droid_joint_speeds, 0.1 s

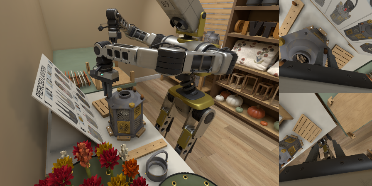R joints 126 81 -94 119 -68 115 -108, 307 -349 314, 0 0 -100, -48 -88 0, 45. L joints 100 5 -95 72 -80 89 -86, 478 -30 197, 1 0 -100, 46 -89 1, 14. Torso joints 422. Base. Camera 654 588 546, -43 -76 -48, -87 49 0

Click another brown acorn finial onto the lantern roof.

[0.00, 0.00, 0.00, 0.00, 0.00, 0.00, 0.00, 0.59, 0.00, 0.00, 0.00, 0.00, 0.00, 0.00, 0.00, 0.75, 0.000, 0.000, 0.000, 0.00]
